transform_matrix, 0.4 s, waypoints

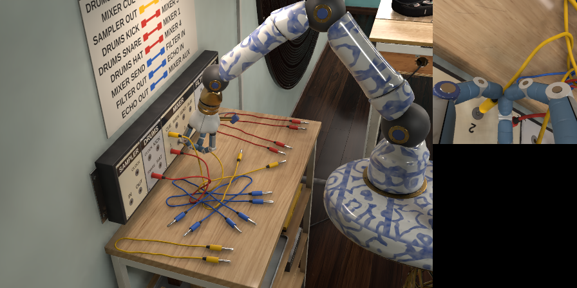R 615 24 91, 28 1 -96, -13 99 -3, 1, tips 0 -12 133, 7 4 132, -4 3 133. Base. Camera 90 1079 896, 33 -76 -56, -93 -37 -5
matrix: -0.951 -0.127 0.281 0.615 -0.131 0.991 0.005 0.024 -0.279 -0.032 -0.960 0.091; gripper: 0.001; thumb: 0.000 -0.012 0.133; index: 0.007 0.004 0.132; middle: -0.004 0.003 0.133
base: 0.000 0.000 0.000

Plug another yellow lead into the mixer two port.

matrix: -0.919 -0.133 0.371 0.638 -0.141 0.990 0.005 0.024 -0.368 -0.048 -0.929 0.091; gripper: 0.000; thumb: 0.000 -0.007 0.130; index: 0.000 0.000 0.128; middle: 0.002 -0.001 0.127
